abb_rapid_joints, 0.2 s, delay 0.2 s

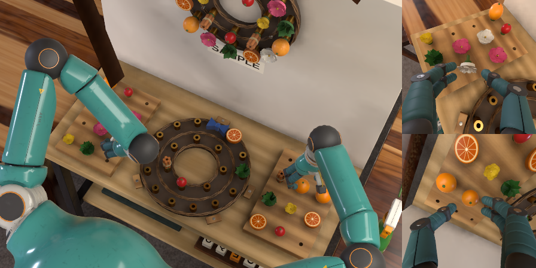R joints 123 84 -88 101 105 -80 -88, 540 -287 907, 8 7 -99, -64 77 0, 46, tips 0 -32 145, 12 31 147, -12 30 146. L joints 148 51 -115 132 -90 92 75, 420 195 891, 33 55 -77, 87 -49 2, 45, tips 0 32 146, 12 -30 147, -12 -31 147. Torso joints 366. Base. Camera -285 -397 2428, 46 23 -86, 47 -88 2
T_ROB_R: MoveAbsJ [122.7,84.1,-88.4,100.6,104.6,-80.1,-87.8], vmax, fine, tool0;
T_ROB_R: g_MoveTo 45.5;
T_ROB_R: Set_thumb [0.0,-32.0,145.3];
T_ROB_R: Set_index [11.5,30.8,146.7];
T_ROB_R: Set_middle [-11.5,30.4,146.1];
T_ROB_L: MoveAbsJ [148.4,50.6,-114.7,132.4,-90.0,91.7,75.1], vmax, fine, tool0;
T_ROB_L: g_MoveTo 45.2;
T_ROB_L: Set_thumb [0.0,31.7,145.6];
T_ROB_L: Set_index [11.5,-30.5,146.8];
T_ROB_L: Set_middle [-11.5,-30.7,146.6];
Set_torso [365.8];
Set_base [0.0,0.0,0.0];

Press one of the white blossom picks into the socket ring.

T_ROB_R: MoveAbsJ [122.7,84.2,-88.4,100.7,104.6,-80.1,-87.8], vmax, fine, tool0;
T_ROB_R: g_MoveTo 45.2;
T_ROB_R: Set_thumb [0.0,-31.2,145.6];
T_ROB_R: Set_index [11.5,30.7,146.8];
T_ROB_R: Set_middle [-11.5,30.6,146.1];
T_ROB_L: MoveAbsJ [146.0,50.9,-117.8,131.8,-93.6,89.3,73.8], vmax, fine, tool0;
T_ROB_L: g_MoveTo 44.9;
T_ROB_L: Set_thumb [0.0,31.5,145.5];
T_ROB_L: Set_index [11.5,-30.2,146.8];
T_ROB_L: Set_middle [-11.5,-31.2,146.5];
